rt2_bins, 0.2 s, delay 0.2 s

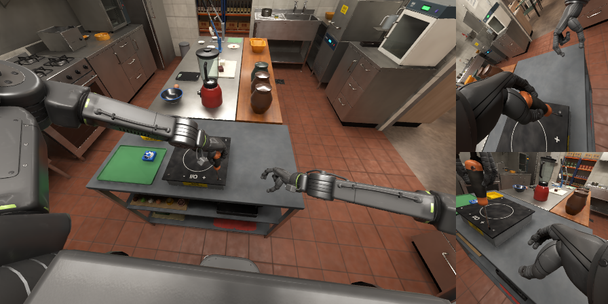R 418 -115 173, -13 51 -85, 97 25 1, 44, tips 12 11 104, 20 67 105, 5 68 105, -8 34 55, -18 33 50. L 455 81 255, -3 3 -100, -69 73 4, 25, tips 13 -19 104, 19 -55 105, 5 -58 104, -9 -36 47, -18 -35 43. Base. Head 6 52. Camera 129 9 721, 62 6 -78, 10 -99 0

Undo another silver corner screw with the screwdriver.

0 128 127 128 128 128 128 115 128 128 128 128 128 128 128 128 128 128 128 128 128 128 128 128 128 128 128 129 68 224 128 128 128 128 128 128 128 128 128 128 128 128 128 128 128 128 128 128 128 128
